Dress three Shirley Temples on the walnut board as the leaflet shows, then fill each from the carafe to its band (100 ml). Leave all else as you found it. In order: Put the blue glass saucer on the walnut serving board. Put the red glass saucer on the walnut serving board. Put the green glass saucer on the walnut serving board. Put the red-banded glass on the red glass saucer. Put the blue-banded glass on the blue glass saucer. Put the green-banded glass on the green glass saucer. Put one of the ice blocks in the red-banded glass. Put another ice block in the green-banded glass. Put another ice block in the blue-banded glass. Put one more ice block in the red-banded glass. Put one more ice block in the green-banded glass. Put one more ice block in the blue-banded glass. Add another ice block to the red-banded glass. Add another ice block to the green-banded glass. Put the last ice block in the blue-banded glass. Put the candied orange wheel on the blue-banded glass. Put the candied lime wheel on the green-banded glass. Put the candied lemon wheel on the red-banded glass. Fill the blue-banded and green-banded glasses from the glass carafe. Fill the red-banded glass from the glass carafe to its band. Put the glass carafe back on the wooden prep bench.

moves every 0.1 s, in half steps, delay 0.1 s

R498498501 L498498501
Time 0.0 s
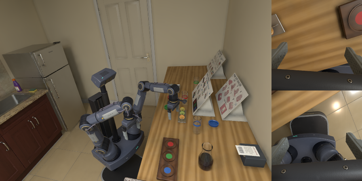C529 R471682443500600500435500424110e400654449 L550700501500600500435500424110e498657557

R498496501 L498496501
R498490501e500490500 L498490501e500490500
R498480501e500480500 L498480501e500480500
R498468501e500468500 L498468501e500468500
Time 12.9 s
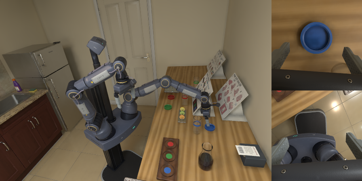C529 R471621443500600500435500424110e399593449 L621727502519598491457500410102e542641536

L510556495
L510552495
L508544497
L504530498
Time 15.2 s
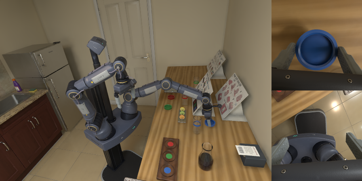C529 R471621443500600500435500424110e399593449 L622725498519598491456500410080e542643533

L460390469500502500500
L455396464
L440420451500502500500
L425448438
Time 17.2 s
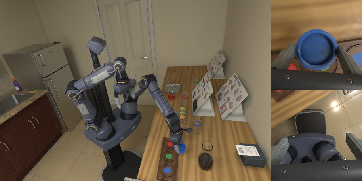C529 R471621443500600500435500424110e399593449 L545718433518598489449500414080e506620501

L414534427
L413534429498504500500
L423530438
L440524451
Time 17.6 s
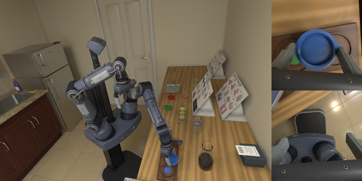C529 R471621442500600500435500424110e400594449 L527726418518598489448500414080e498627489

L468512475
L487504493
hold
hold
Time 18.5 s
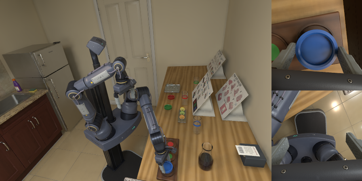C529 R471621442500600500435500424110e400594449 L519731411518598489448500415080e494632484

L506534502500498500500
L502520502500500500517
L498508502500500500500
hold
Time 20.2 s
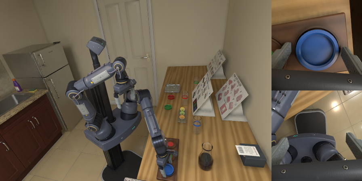C529 R471621442500600500435500424110e400594449 L520737412518598490449500414097e495636482

L511454567500496502500
L520476600500492502500
L527488615500490504500
L526490619502490504500
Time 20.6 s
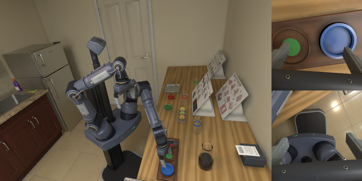C529 R471621442500600500435500424110e400594449 L523729427517598490452499412103e496625490

L525488614502492504500
L525488618502490502500
L525488616502490502500
L525490616502490504500
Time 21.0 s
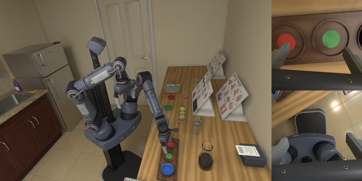C529 R471621443500600500435500424110e400594449 L529727451516598491458499409103e500613504

L525490614502492504500
L525490614502492504500
L525490616502490502500
L525490616502490502500
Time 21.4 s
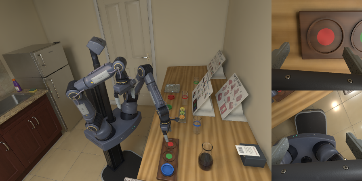C529 R471621443500600500435500424110e400594449 L534725474513599493464498407103e503606519

L525490616502490504500
L525492616502492504500
L523494616502492502500
L523494616502490502500
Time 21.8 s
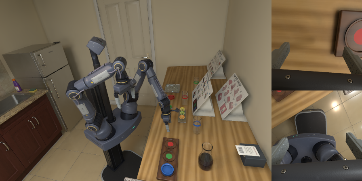C529 R471621443500600500435500424110e400594449 L540724498512599494470498405103e505601534

L523494612502490502500
L525496614502490504500
L525496618502490504500
L525496616502492502500
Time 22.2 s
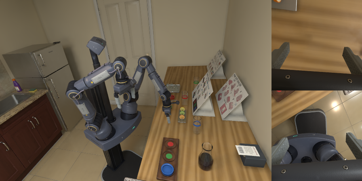C529 R471621443500600500435500424110e400594449 L545723521510599496477498403103e505600550

L525498616502492502500
L523500614502490502500
L525500616502490502500
L525500618502490504500
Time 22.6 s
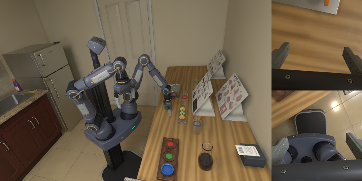C529 R471621443500600500435500424110e400594449 L551723545508600497483498401103e504600561

L523500614502492504500
L525502616502492502500
L523502614502490502500
L523504616502490502500
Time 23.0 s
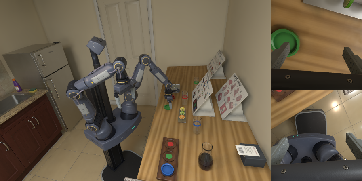C529 R471621443500600500435500424110e400594449 L556723568506600498489498401103e505601568

L523504614502492502500
L523504616502492502500
L523504616502490504500
L523506612502490502500
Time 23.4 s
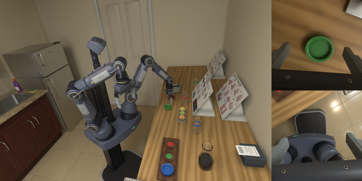C529 R471621443500600500435500424110e400594449 L561724592504600498495499400103e511606573

L523506616502490502500
L523506614502492502500
L523504612502490502500
L523506612502490502500
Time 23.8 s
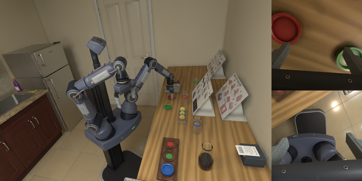C529 R471621443500600500435500424110e400594449 L567726616502600499502499400103e518614580

L518504594502492502500
L514504577502494502500
L507500543
hold
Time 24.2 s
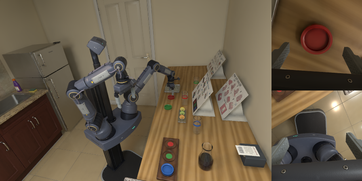C529 R471621443500600500435500424110e400594449 L571727634500600500508500400103e523624588

hold
hold
hold
hold
L496498500
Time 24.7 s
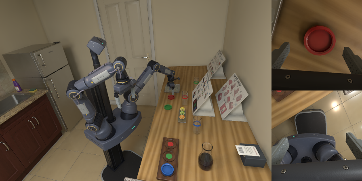C529 R471621443500600500435500424110e400594449 L571727635500600500508500400103e524626589

hold
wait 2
L495518494
L491540489
L491554487
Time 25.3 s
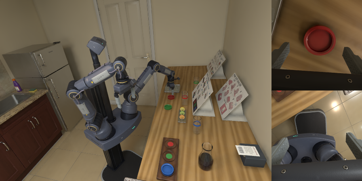C529 R471621443500600500435500424110e400594449 L571729634500600500508500400103e524626589

L493556491
L494546496
L496532498
L498516498
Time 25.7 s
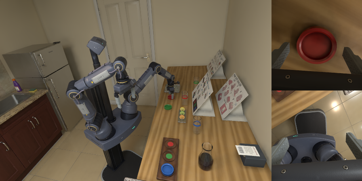C529 R471621443500600500435500424110e400594449 L570740632500600500508500400103e527630590

hold
L498498500
L498498500500500500472
hold
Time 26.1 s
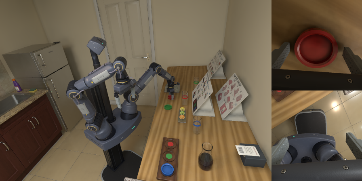C529 R471621443500600500435500424110e400594449 L570742632500600500508500400103e528632591

hold
hold
hold
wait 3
L495474490
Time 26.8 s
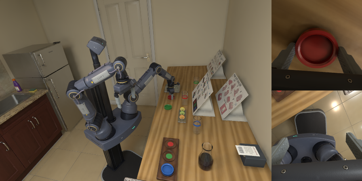C529 R471621443500600500435500424110e400594449 L570742632499600500508500400080e528632591

L492454475500502498500
L485452443500504498500
L479466412500506500500
L477474392500506500500
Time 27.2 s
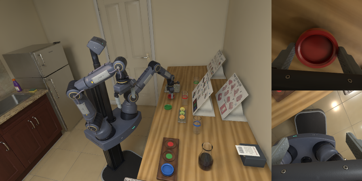C529 R471621443500600500435500424110e400594449 L568736627500600500506500400080e525625587

L475476392500506500500
L475478390498506500500
L475480392498506502500
L475484392498508502500
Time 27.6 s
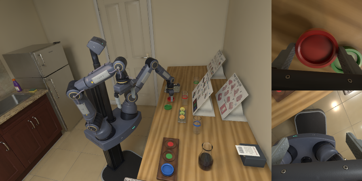C529 R471621443500600500435500424110e400594449 L564731604501600500502500400080e519614577

L475486390500508500500
L475488390500506500500
L475490390500506500500
L475492390498506500500
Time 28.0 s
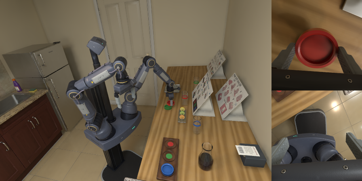C529 R471621443500600500435500424110e400594449 L559729582500600500497500400080e514607569

L475492388498508500500
L475494392500508500500
L475494388500508500500
L475494390500506500500
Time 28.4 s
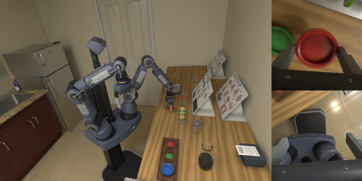C529 R471621443500600500435500424110e400594449 L554727559500600500492500400080e511603562

L475494390498506500500
L475496390498506500500
L475498388498506500500
L475500390500506500500
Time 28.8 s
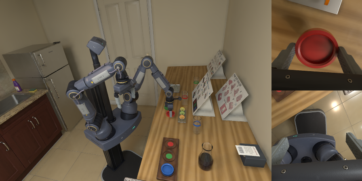C529 R471621443500600500435500424110e400594449 L549727537501600500488500401080e510602553

L477498388500508500500
L477498390500508500500
L477498392498508500500
L475500390498506500500
